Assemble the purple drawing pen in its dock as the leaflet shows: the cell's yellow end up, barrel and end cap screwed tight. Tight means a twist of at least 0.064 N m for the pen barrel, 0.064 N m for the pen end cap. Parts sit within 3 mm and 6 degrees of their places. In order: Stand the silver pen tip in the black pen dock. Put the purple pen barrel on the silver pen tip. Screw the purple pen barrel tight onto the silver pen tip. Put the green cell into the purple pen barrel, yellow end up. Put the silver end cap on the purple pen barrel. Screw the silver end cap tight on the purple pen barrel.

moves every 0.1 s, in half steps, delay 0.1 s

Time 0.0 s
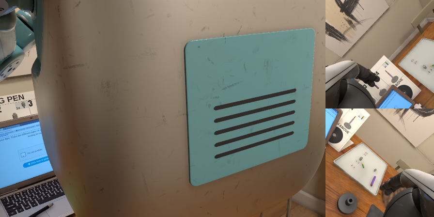C518 R534562479500600500451500587096t515488623i521606624m504606625e604538420 L447529472500600500549500413096t515512623i521394624m504394625e413518407

hold
B499499502
B497495507
B494491514
B491486521
B489481528
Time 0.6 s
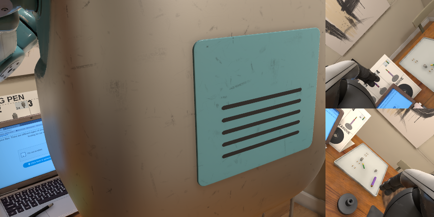C518 R534562479500600500449500586096t515488623i521606624m504606625e605538422 L446529470500600500551500414096t515512623i521394624m504394625e415518405

B486476534
B484472540
B481468546
B479465552
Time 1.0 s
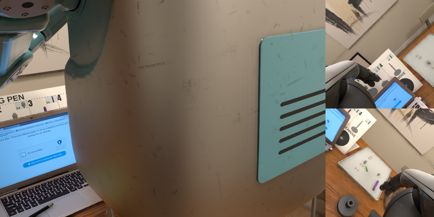C518 R534562482500600500441500581096t515488623i521606624m504606625e610538433 L448529464500600500559500419096t515512623i521394624m504394625e423518395

B478461557
B476457562
B474454566
B473452570
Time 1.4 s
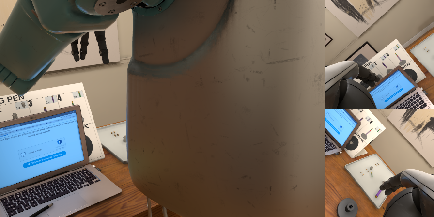C518 R533562486500600500428500569096t515488623i521606624m504606625e617538451 L452529453500600500572500431096t515512623i521394624m504394625e439518381

B472449574
B471447577
B471445579
B470444580
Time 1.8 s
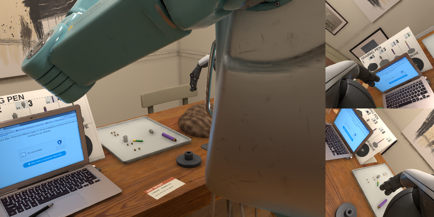C518 R532562491500600500414500551096t515488623i521606624m504606625e621538476 L460529440500600500586500449096t515512623i521394624m504394625e464518368

B469443581
B469443582
B470443582
B470444581
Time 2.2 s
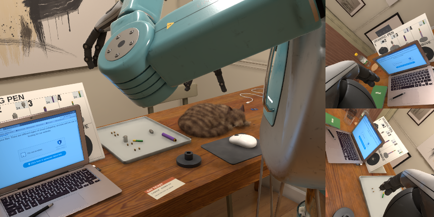C518 R529562496500600500404500528096t515488623i521606624m504606625e619538504 L472528429500600500596500472096t515512623i521394624m504394625e494518360

B470444580
B470445578
B471447576
B472450573
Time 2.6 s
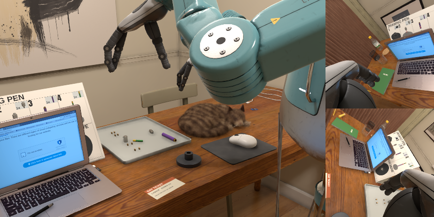C518 R524562501500600500400500503096t515488623i521606624m504606625e610538531 L486529422500600500600500497096t515512623i521394624m504394625e524518360

B474452570
B475455566
B476458561
B478462556
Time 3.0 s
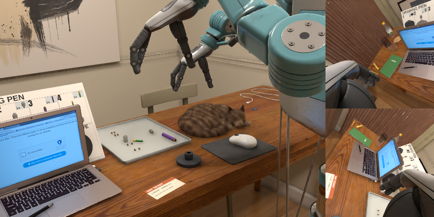C518 R519562503500600500402500481096t515488623i521606624m504606625e597538551 L499529418500600500598500519096t515512623i521394624m504394625e550518366

B480465551
B482469545
B484473539
B487478533
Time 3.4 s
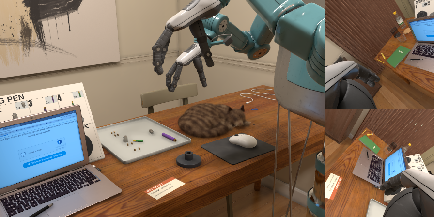C518 R516562504500600500406500465096t515488623i521606624m504606625e584538564 L509529417500600500594500535096t515512623i521394624m504394625e568518374

B489482527
B492487520
B495492513
B497496506
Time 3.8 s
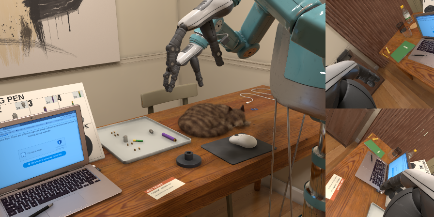C518 R514562505500600500410500457096t515488623i521606624m504606625e577538570 L515529417500600500591500543096t515512623i521394624m504394625e577518379

hold
hold
hold
hold
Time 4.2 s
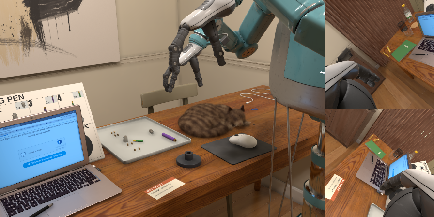C518 R514562505500600500410500457096t515488623i521606624m504606625e576538571 L516529417500600500590500543096t515512623i521394624m504394625e578518380

R500504500 L500506500e499510504
R500516500e500514500 L500516500e499528511
R500530500e500528500 L500530500e497546513
R498542501e500538500 L500542500e495550505
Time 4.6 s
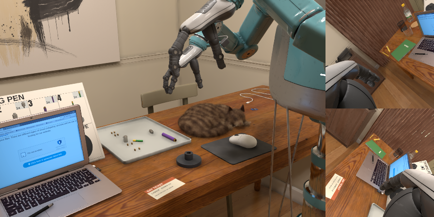C518 R514565505500600500410500457096t515488623i521606624m504606625e576539571 L516531417500600500590500543096t515512623i521394624m504394625e578521381

R498554499e501544498 L499554498e496546493
R498560499501500498500e501544498 L498554499e496540485
R500556500e499542496 L500548500e494534485
R498548501501500498500e498542499 L501542502e492532486
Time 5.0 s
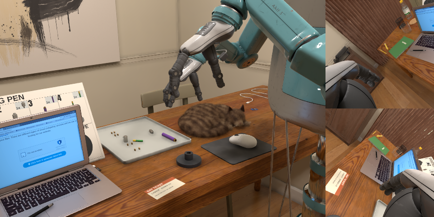C518 R513576505501600501410501457096t515488623i521606624m504606625e577548571 L515542417500600500590500544096t515512623i521394624m504394625e578531380

R498546501501500498500e495540497 L500540500e490532486
R498548499501500498500e495540497 L499542498e490532486
R499552498501500496500e496540499 L499544498e492532486
R499550498e496540499 L500542500e490530486
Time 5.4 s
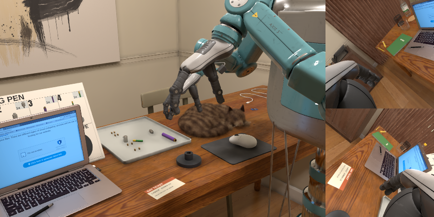C518 R513587505503600501410503457096t515488623i521606624m504606625e576557570 L515551417500600500590500544096t515512623i521394624m504394625e576538377

R498548501501500498500e496540499 L501540502e488530487
R498548501501500498500e495542497 L500538500e488530487
R498550499501500496500e493542498 L500540500e488530487
R499544498501500498500e491540498 L500534500e486526487
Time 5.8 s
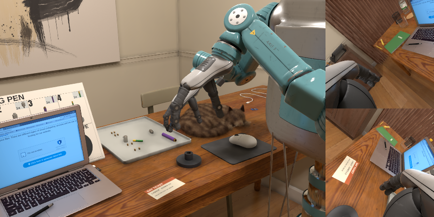C518 R513597505506600502410506457096t515488623i521606624m504606625e575566570 L516560417500600500590500543096t515512623i521394624m504394625e574544374

R500530500501500498500e492532500 L500522500e485520489
R500514500 L502508501
hold
hold
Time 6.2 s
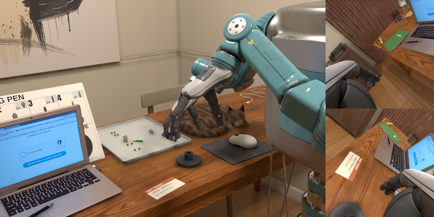C518 R513603504507600503410508457096t515488623i521606624m504606625e573572570 L516563417500600500590500544096t515512623i521394624m504394625e571549372

hold
hold
hold
Ri499500500m500493500 L500500500
Ri497500500m500467494
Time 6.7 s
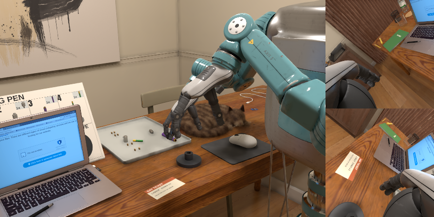C518 R513603504507600503410508457096t515488623i521606624m504606625e574572570 L516564417500600500590500543096t515512623i521394624m504394625e571548372

Ri495500500m501444473
Ri495500500m502448456
Rm502470459
hold
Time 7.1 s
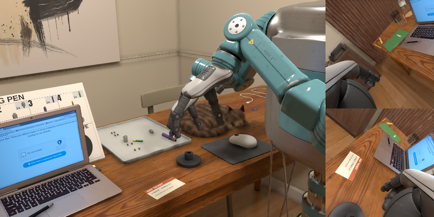C518 R513603504507600503410508457076t515488623i517605624m505553602e574572570 L516564417500600500590500543096t515512623i521394624m504394625e571548372

Rm500497492
Rm500499495
Rm500500496
hold
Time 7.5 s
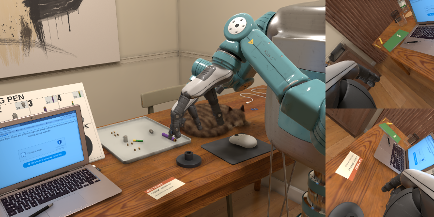C518 R513603504507600503410508457072t515488623i515605624m506543577e574572570 L516564417500600500590500543096t515512623i521394624m504394625e571548372

hold
hold
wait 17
R491500513502500499500t500502501i500492502 L502512499505504505500e511506485
R482498527505500497500t500507502i500487502 L504526499511508510500e525514469
